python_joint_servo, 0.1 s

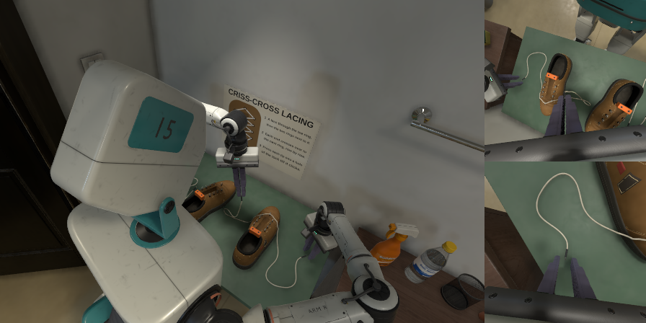R joints 98 37 -112 84 -81 73 69, 524 -220 29, 0 0 -100, 41 91 0, 26. L joints 118 31 -96 105 -61 80 113, 400 44 242, 1 -23 -97, -64 75 -18, 4. Torso joints 299. Base. Camera -52 -315 924, 56 46 -68, 70 -71 9
right.servo_j([1.709, 0.639, -1.962, 1.472, -1.421, 1.278, 1.213])
right.gripper.move(0.026)
left.servo_j([2.059, 0.542, -1.668, 1.830, -1.066, 1.395, 1.966])
left.gripper.move(0.004)
torso.move(0.299)
base.move(0.000, 0.000, 0.000)

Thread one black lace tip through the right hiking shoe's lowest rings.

right.servo_j([1.707, 0.639, -1.963, 1.473, -1.424, 1.275, 1.210])
left.servo_j([2.016, 0.516, -1.715, 1.954, -1.155, 1.369, 1.935])
left.gripper.move(0.006)
base.move(0.000, 0.000, 0.001)
